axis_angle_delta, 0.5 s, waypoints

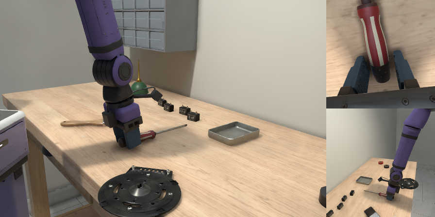R 652 233 19, 14 13 -98, 71 -70 0, 43. Camera 836 -494 331, -12 95 -29, 99 13 1

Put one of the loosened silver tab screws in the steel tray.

position: 0.6 -1.8 6.0; rotation: -0.22 0.42 -0.88 3.3; gripper: 4.0
